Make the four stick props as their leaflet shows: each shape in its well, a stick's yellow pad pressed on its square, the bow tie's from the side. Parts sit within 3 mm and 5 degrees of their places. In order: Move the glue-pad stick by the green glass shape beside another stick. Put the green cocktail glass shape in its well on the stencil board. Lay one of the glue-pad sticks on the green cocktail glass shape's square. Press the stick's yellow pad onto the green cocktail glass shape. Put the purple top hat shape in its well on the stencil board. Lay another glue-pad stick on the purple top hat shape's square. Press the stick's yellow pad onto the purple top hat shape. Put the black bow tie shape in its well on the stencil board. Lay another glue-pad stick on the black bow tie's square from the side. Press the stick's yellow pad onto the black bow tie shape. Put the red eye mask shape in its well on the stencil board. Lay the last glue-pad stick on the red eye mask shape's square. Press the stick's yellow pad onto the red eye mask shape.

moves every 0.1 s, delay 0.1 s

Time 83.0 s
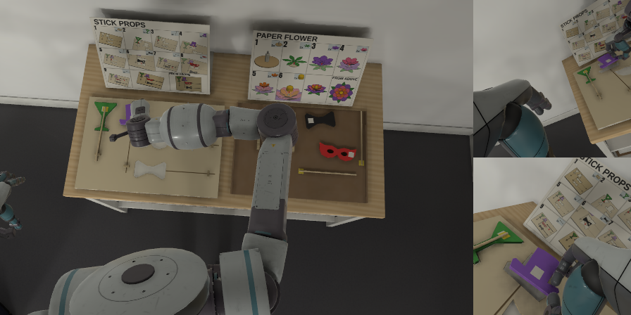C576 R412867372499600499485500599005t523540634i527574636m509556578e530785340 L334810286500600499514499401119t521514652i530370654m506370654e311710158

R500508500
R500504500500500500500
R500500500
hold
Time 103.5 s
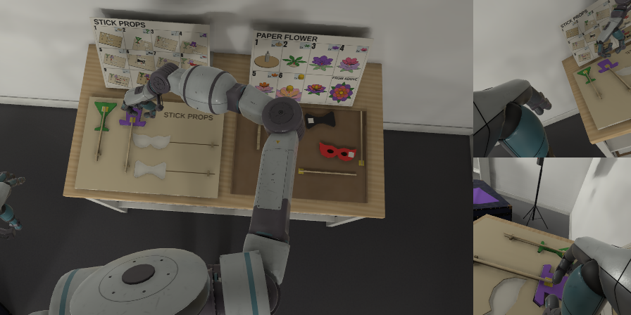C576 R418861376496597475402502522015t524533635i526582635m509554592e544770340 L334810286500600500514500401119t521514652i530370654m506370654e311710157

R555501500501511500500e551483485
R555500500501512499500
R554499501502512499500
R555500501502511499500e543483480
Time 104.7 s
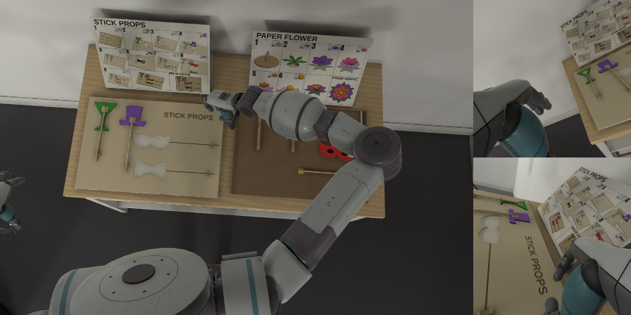C576 R489861377490599488427501568018t524532634i525585635m509554593e599753308 L334810286500600500514500401119t521514652i530370654m506370654e311710158

R554501500501512498500
R555501501501511498500
R554499501502511498500
R555501500502512497500
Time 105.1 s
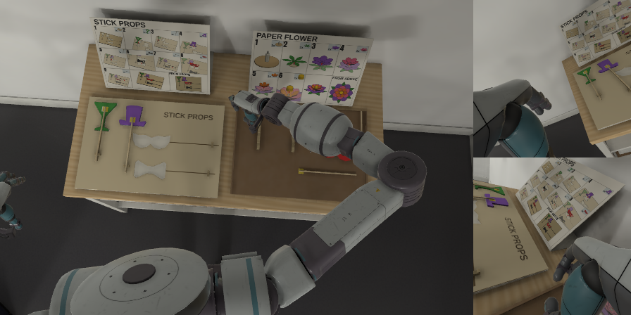C576 R513861378491599492440501580018t524532634i525585635m509554593e613757292 L334810286500600500514500401119t521514652i530370654m506370654e311710157

R554500501501512497500e520500468
R554500502501511498500e517499470
R554500501501511498500e516501469
R555500501501512497500e515502469
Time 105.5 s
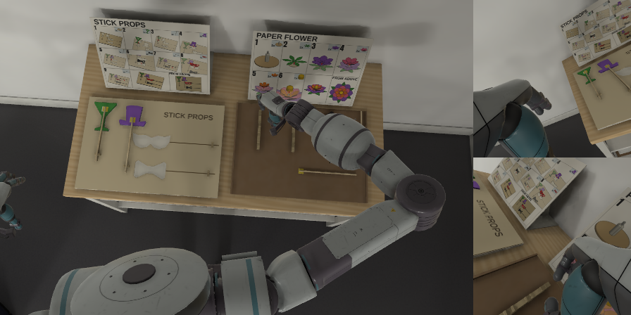C576 R537861378493600496455501589018t524532634i525585635m509554593e621757277 L334810286500600500514500401119t521514652i530370654m506370654e311710158

R554500501501512497500e513502471
R553500501501512497500
R554500501501512497500
R554502501501511497500
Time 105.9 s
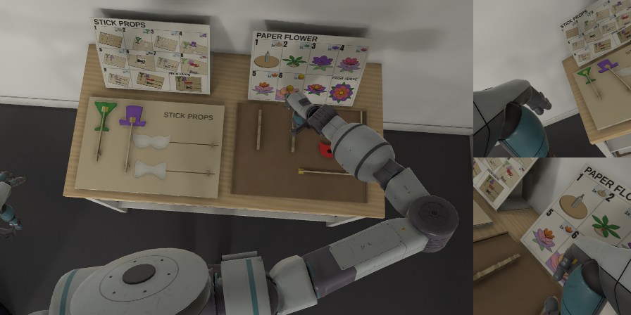C576 R561861378496600498472501596018t524532634i525585635m509554593e626759265 L334810286500600500514500401119t521514652i530370654m506370654e311710158

R551505501501511498500
R546509501501510498500
R534517501500507498500
R522521501500505498500
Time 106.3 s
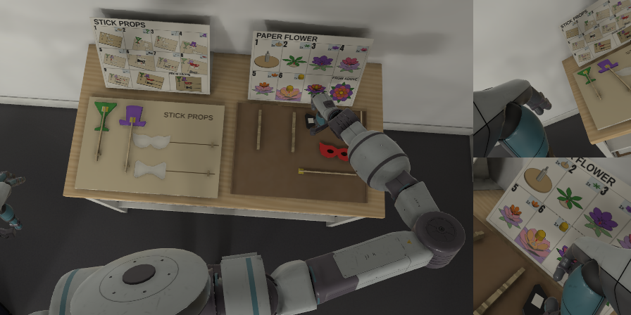C576 R582864379498600500487500599018t524532634i525585635m509554593e628760259 L334810286500600500514500401119t521514652i530370654m506370654e311710158

R511520501
R504515500
R501508499
R500502500
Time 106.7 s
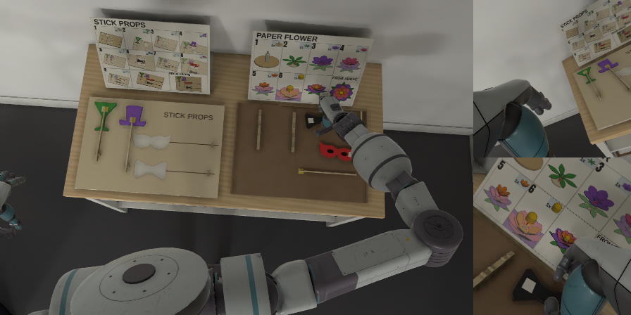C576 R587872379500600499490501600018t524532634i525585635m509554593e627761260 L334810286500600500514500401119t521514652i530370654m506370654e311710158

hold
hold
R500503500
R499506500
